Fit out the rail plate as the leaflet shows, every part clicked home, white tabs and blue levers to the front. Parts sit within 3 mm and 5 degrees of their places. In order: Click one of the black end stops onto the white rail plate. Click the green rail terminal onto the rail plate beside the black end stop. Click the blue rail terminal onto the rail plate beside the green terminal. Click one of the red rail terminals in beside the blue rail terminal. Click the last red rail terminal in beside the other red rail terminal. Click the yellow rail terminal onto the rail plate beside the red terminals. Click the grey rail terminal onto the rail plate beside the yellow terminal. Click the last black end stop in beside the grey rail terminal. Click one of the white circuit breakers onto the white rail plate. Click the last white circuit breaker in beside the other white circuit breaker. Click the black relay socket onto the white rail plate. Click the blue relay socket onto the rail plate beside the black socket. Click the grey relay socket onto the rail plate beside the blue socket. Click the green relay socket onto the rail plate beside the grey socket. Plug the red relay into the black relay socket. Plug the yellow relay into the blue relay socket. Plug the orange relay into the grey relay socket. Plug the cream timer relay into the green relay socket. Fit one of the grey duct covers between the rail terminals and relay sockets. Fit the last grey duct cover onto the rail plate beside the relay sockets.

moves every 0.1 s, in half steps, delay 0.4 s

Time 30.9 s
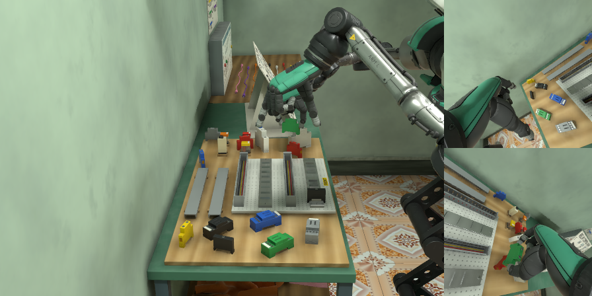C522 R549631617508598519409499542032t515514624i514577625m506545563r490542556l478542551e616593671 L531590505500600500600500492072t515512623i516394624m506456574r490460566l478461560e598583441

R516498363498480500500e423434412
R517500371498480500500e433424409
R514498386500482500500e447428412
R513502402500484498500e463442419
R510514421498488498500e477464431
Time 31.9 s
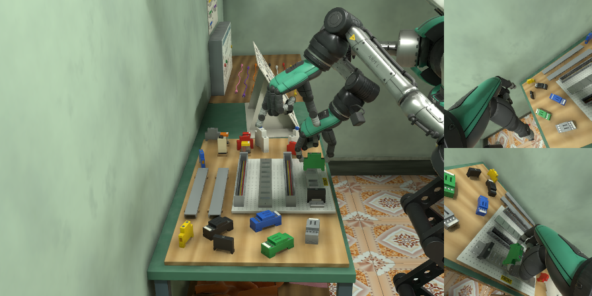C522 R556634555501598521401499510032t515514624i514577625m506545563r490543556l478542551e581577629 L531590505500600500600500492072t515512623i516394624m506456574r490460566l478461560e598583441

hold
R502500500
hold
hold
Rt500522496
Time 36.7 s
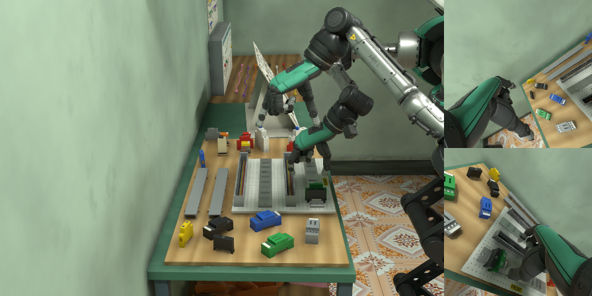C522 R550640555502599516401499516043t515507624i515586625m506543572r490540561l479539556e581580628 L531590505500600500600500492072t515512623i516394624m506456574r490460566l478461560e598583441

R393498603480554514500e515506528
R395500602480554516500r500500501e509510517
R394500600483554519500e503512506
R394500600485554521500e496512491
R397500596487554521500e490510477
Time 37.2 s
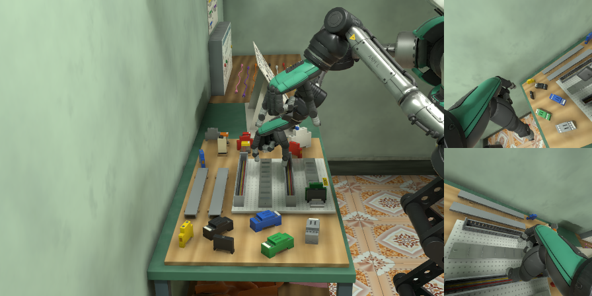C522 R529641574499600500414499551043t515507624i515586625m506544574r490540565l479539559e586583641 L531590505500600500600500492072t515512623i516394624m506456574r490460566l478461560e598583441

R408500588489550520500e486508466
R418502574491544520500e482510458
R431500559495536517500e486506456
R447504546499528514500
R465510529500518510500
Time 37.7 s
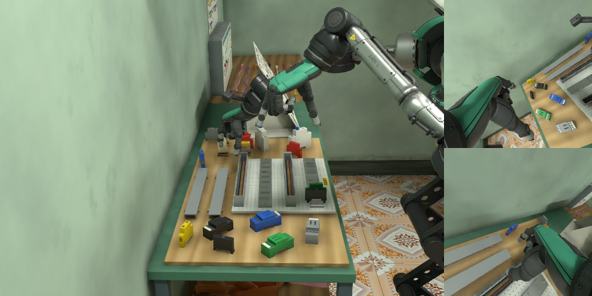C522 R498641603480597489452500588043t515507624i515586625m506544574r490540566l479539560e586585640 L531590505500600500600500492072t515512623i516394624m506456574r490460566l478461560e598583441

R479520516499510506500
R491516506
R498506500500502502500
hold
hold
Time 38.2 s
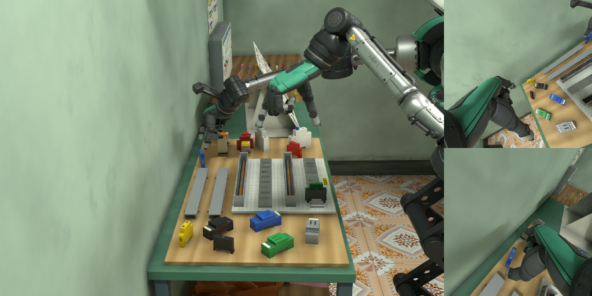C522 R481642618465593492480500598043t515507624i515586625m506544574r490540566l479539560e582588630 L531590505500600500600500492072t515512623i516394624m506456574r490460566l478461560e598583441

hold
hold
hold
R500498500
hold
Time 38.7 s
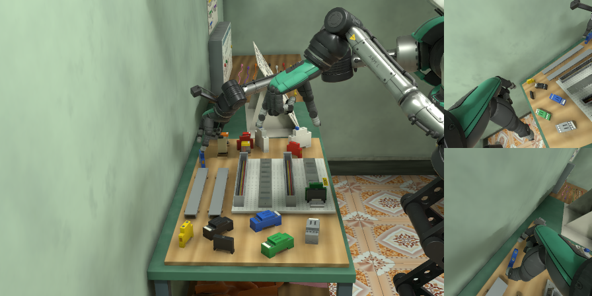C522 R480644619463593493482500598043t515507624i515586625m506544574r490540566l479539560e582589628 L531590505500600500600500492072t515512623i516394624m506456574r490460566l478461560e598583441

hold
R500514502 L492506501500496500500t500495501i500505501
R503530504500502500500 L482516501502488500500t500489501i500510501
R503540504 L464532504504476499500t500488501i500511501
R502538502 L448546505506466501500t500487500i500513500
R500530502 L428562507509454503500t500496501i500505501
R500520500t500503500i500497500 L412578508509444503500t500489501i500512501m500500498r500499498l501500498
R500510500t500505500i500495500 L402594510509438504500t500498500i500501500m500501500r500500499l501500500
R500506500t500505500i500495500 L399604512509434506500t500491500i500509500m500500499r500500499l501500499
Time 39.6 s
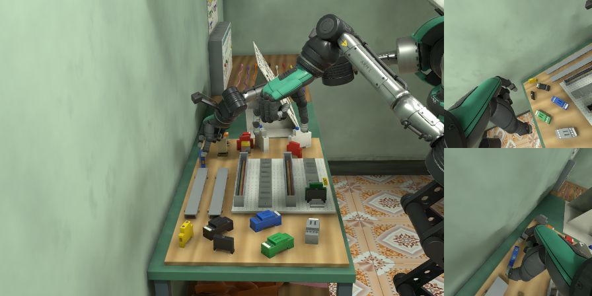C522 R480650619463593493483500598043t515507624i515586625m506544574r490540566l479539560e582591627 L526594506501600502600499503055t515501624i516406625m506456574r490460566l478461560e596584443

Rt500505500i500495500 L397608513508432509500t500486499i500513499m500500497r500500497l500500498e453534578
Ri500495500 L397608513508432509500t500502500i500499500m500500501r500500501l500500501e451528590
Rt500504500i500495500 L401598512506434509500t500506499
Rt500502500i500497500 L406588511506438509500i500490500r500500502l500500502
Rt501511499i501490499m500500498r500501498l500500498 L419570511504448509500
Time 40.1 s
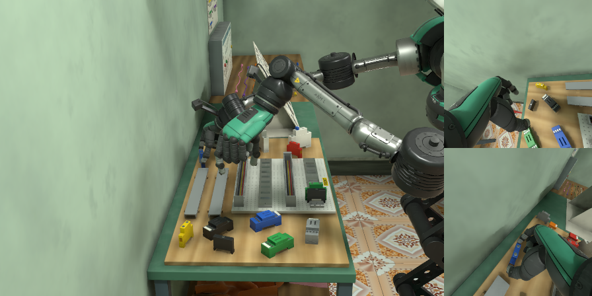C522 R480654619463593493483500598037t515511624i515582625m506544574r490540566l479539560e582594626 L505614508496600509588499547041t515492625i516415626m506457574r490460565l479461559e585592456

Rt501519497i502482497m500500497r500500497l501500497 L436556507502458510500
Rt501522497i502479496m500500497 L456536506501470508500
Rt501523496i502477495m500500497r500500497l501501497 L474522503501480506500
Rm500500497r500500497 L488508502
Rm500500497l500500498
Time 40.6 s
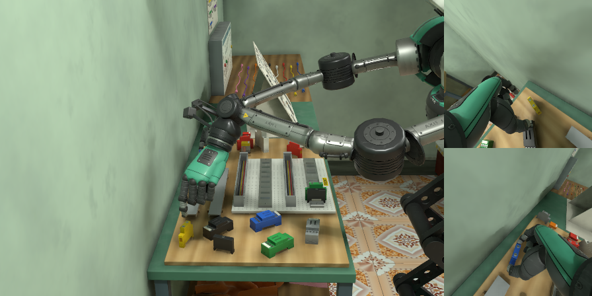C522 R480654619463593493483500598032t515514624i515578625m506544573r490540565l478539559e582594626 L479640511485598509548499588043t515493624i515414626m506457575r490460566l478461560e574597483

Rm500500497r500500497l500500498
hold
R502496500m500500497r500501497l500501498
R507482495500496500500
R516462487500492500500
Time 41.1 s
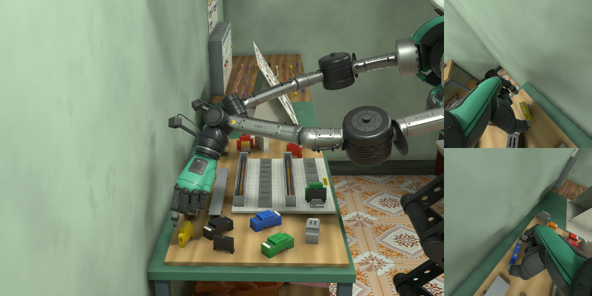C522 R480654619463593493483500598031t515515624i515578625m507544568r490540561l479540555e582594625 L474645512481598508537500593043t515493624i515413626m506457575r490460566l478461560e571595497

R530438476500486500500m500501498r499501499l500501499e513468559
R544424464500478500500e519460570
R562434450500468500500
R578458437500462500500r500501499l500501499
R592482424500454498500
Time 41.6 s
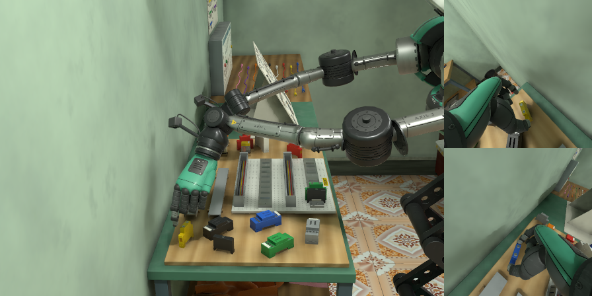C522 R482649617464593492479500598031t515515624i515578625m507544565r491541558l479541552e583592629 L474645512481598508537500593043t515493624i515413626m506457575r490460566l478461560e571595496

R602494414500448498500e535494559
R607500407500444498500e533494549
R609500407500444498500e529496539
R609500407500444498500e524498530
R609502407500444498500e518500523
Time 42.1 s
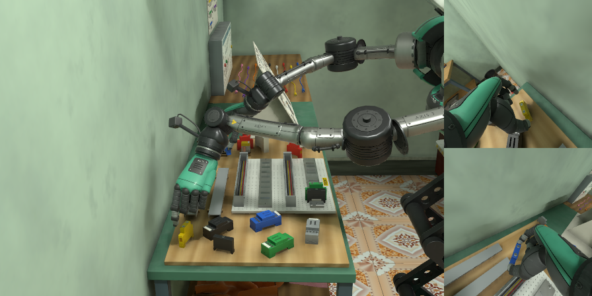C522 R501637602467593481449499586032t515515624i515578625m507545563r490542556l478542551e590586647 L474645512481598508537500593043t515493624i515413626m506457575r490460566l478461560e571595497

R607502405500444498500e510502512
R605500408500444498500e505500505
R596502415500450498500e500502500
R586500425498456498500e497502496
R570500438498462498500
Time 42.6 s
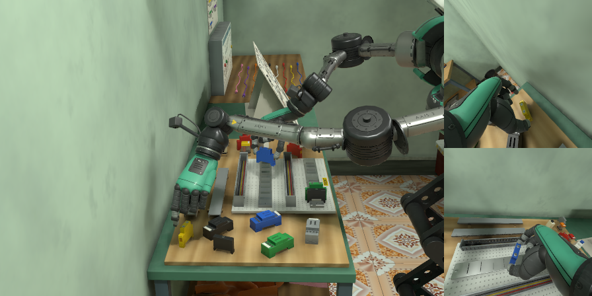C522 R529637577480593469414499552032t515515624i515578625m507545563r490542556l478542551e597585657 L474645512481598508537500593043t515493624i515413626m506457575r490460566l478461560e571595497

R554500452500470498500 L500500500
R537502467500480498500
R523502480500488498500
hold
R504500497
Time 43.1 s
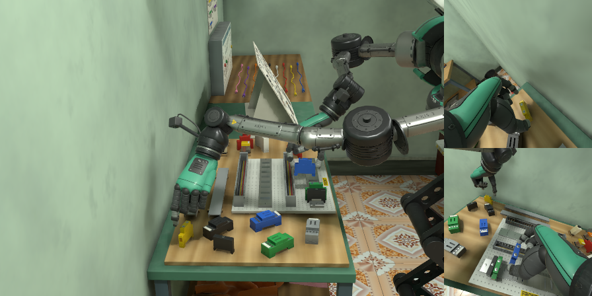C522 R552637558494593463401500515032t515515624i515578625m507545563r490542556l478542551e597586657 L474645512481598508537500593043t515493624i515413626m506457575r490460566l478461560e571595497

hold
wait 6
R504506499498500502500
R506514501
R504522501498500502500
R500524502
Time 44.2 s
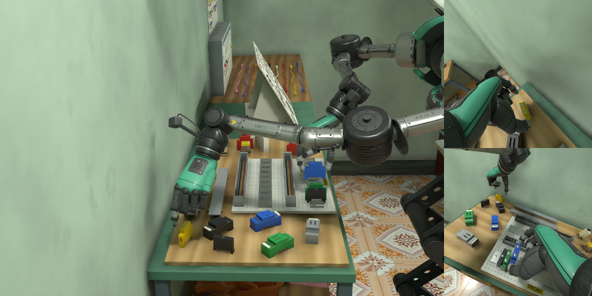C522 R556638555498593463400501508032t515515624i515578625m507545563r490542556l478542551e596587655 L474645512481598508537500593043t515493624i515413626m506457575r490460566l478461560e571595497

R500528500
R500530498
R500528498e499510496
R502522498e497504496
R500514500
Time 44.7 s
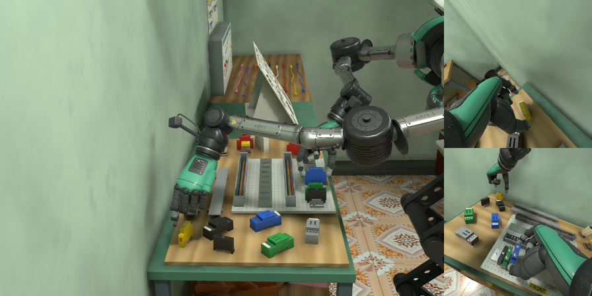C522 R556642555497592462400499508032t515515624i515578625m507545563r490542556l478542551e596589656 L474645512481598508537500593043t515493624i515413626m506457575r490460566l478461560e571595497

R500510500
R500508500
hold
R502504500
R502504500
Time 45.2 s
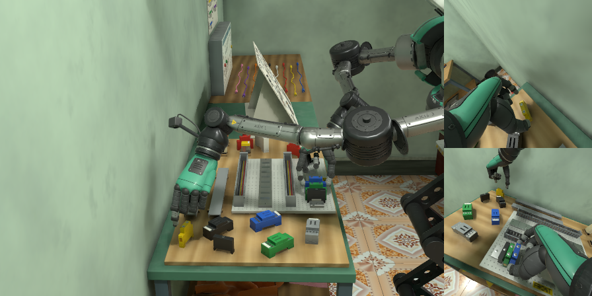C522 R556648554497592462400500508032t515515624i515578625m507545563r490542556l478542551e596592655 L474645512481598508537500593043t515493624i515413626m506457575r490460566l478461560e571595497

hold
R500500500
hold
hold
R500502500
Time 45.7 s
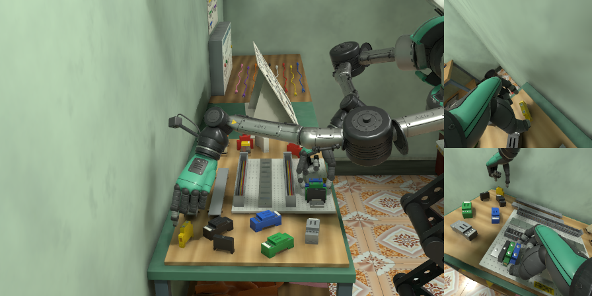C522 R556650554496592462400499508032t515515624i515578625m507545563r490542556l478542551e596593655 L474645512481598508537500593043t515493624i515413626m506457575r490460566l478461560e571595497

R500506500
R500508500
R500508500
hold
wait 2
R500502500t500512499i501489499
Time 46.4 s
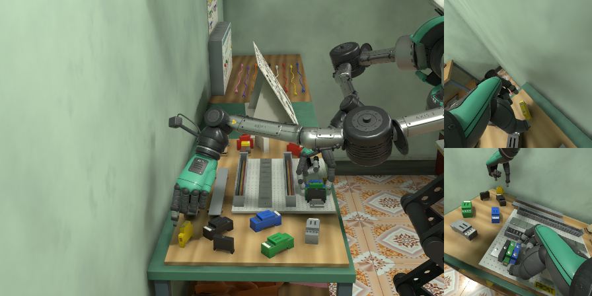C522 R556651554496592462400499508032t515515624i515578625m507545563r490542556l478542551e596593655 L474645512481598508537500593043t515493624i515413626m506457575r490460566l478461560e571595497

R500500500t500501500i500500501
Rt500499500i500501500
R500498500500498502500t500498500i500501500
R501484504500494502500t500498500i500502500
R500470512502488500500t500498500i500502500
R496464525504478499500t500494500i500507500m500499504r500500503l501498502
R496466535506466499500t500495500i500506500m500498507r500499504l500499503
R495478550508454501500m500498507r500497505l501498506e543452549
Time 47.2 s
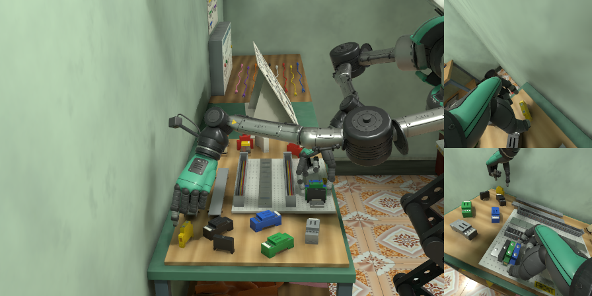C522 R556651554497592462400499507035t515512624i515580625m507545563r490542556l478542551e597593655 L474645512481598508537500593043t515493624i515413626m506457575r490460566l478461560e571595497

R495492560511444502500t500499500m500500506r500499505l500499503e547448546
R494498566511440502500m500501504r500500504e549450544
R494498566509438503500m500501503r500501503l500500502e543456535
R493498564507438505500r500500502
R491498565507440507500m500500501r500500502
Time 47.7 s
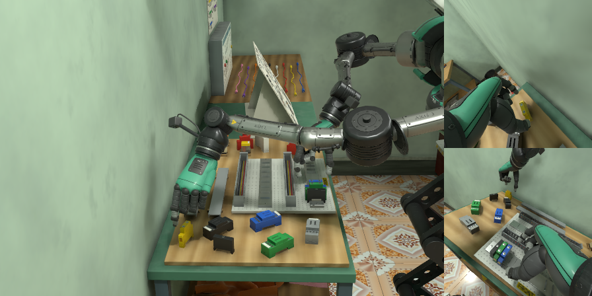C522 R556644562505594466401500483043t515507624i515587626m507543569r490541560l478541554e603585663 L474645512481598508537500593043t515493624i515413626m506457575r490460566l478461560e571595497

R493498564509440506500l500500502
R494498568509436506500r500500501e516522509
R497498576508424509500e514534508
R498500588506416511500l501499501
R497500594504410513500
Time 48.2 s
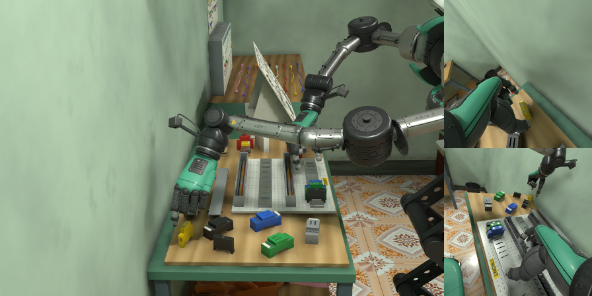C522 R555644579516597480424499435044t515507624i515587626m507544574r490540565l478540558e613576671 L474645512481598508537500593043t515493624i515413626m506457575r490460566l478461560e571595496

R495500594502410514500
R497500594502410514500
R498500590500414512500
R499500584500422510500e477498486
R499500571499432508500e477494486
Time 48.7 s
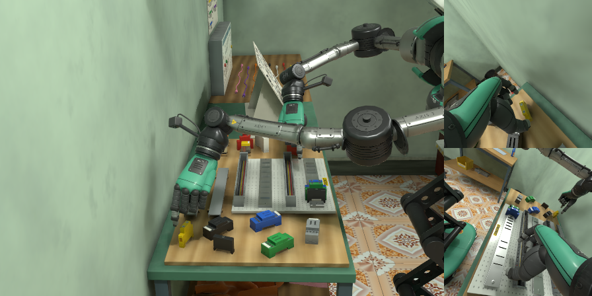C522 R553643600514599497480499402044t515507624i515587626m507544574r490540566l479539560e616582673 L474645512481598508537500593043t515493624i515413626m506457575r490460566l478461560e571595497

R498500557499446506500
R498502543499458504500
R499502531501472504500
R499502518500484502500e495492497
R499500508502492500500
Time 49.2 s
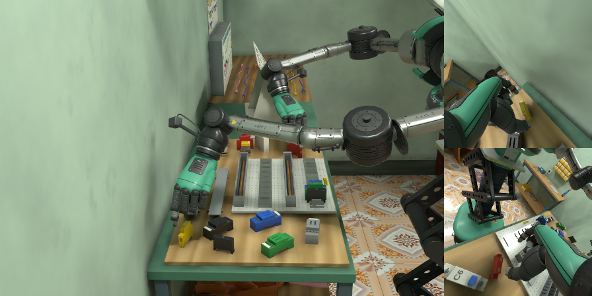C522 R552643622503600501549499413044t515507624i515587626m507544574r490540566l479539560e612583670 L474645512481598508537500593043t515493624i515413626m506457575r490460566l478461560e571595497

R500498502
hold
hold
R500500500
hold
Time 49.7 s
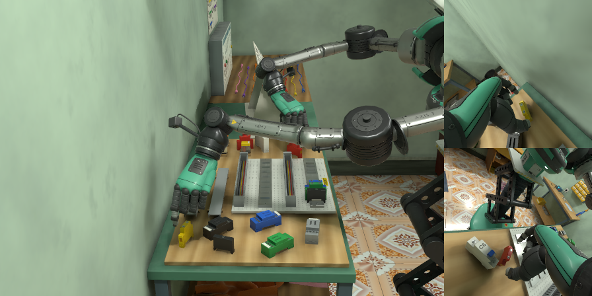C522 R551644630500600499567500426044t515507624i515587626m507544574r490540566l479539560e610582669 L474645512481598508537500593043t515493624i515413626m506457575r490460566l478461560e571595497

hold
R502502500
R502516500
R504532501498502500500
R504540501
R502538502
R500528500
R500520500t500502500i500498500
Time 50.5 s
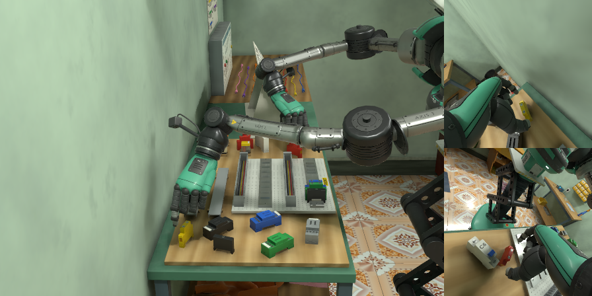C522 R552645630500600500568500427044t515507624i515587626m507544574r490540566l479539560e610582669 L474645512481598508537500593043t515493624i515413626m506457575r490460566l478461560e571595497

R500512500t500504500i500496500
Rt500504500
R500500500t500504500i500496500
Rt500504500i500496500
Rt500504500i500496500
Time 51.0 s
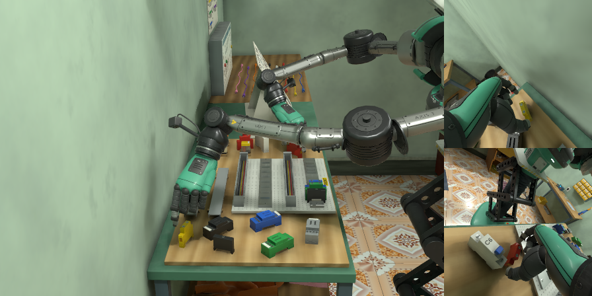C522 R552653630500600499567500426043t515507624i515586626m507544574r490540566l479539560e609586668 L474645512481598508537500593043t515493624i515413626m506457575r490460566l478461560e571595497

Rt500503500i500495500
Rt500504500i500500499
Rt500506499i501493499r500500499l500500499
Rt501515498i502485498m500500497r500500497l500500497
Rt501521496i502477496l501500497
R502496500m500500497r500500497
R501482494500506500500t501523496i502477496m500500497r500500497l501501497
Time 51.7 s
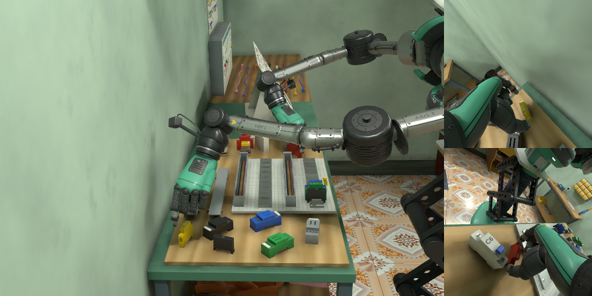C522 R552654630500600499567500426034t515513624i515580626m507544574r490540566l479539560e609586668 L474645512481598508537500593043t515493624i515413626m506457575r490460566l478461560e571595497

R502464487500512500500m500500497
R502440477500522500500m500500497r500500497e519474515
R504426465500532500500t502523496m500500497r500500497l500500498
R506436452500546500500
R505460440498558500500m500500497r500501497l500500498
